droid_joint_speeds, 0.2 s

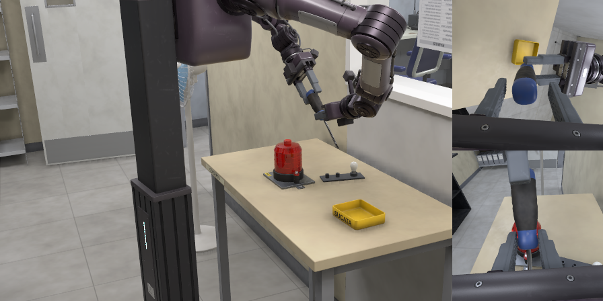R joints 57 60 -101 102 -12 33 -138, 400 -61 1033, 1 93 -36, 100 -2 -2, 26. L joints 86 46 -109 116 -33 5 -25, 401 -8 1087, 0 -67 -75, 0 -75 67, 55. Torso joints 920. Base. Camera -651 -1378 1476, 45 84 -31, 87 -49 -5

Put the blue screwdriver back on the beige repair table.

[-0.12, 0.09, 0.00, -0.02, -0.12, -0.48, 0.40, 1.00, 0.17, 0.29, 0.07, 0.19, -0.17, 0.16, 0.02, 0.50, 0.000, 0.000, 0.000, 0.00]
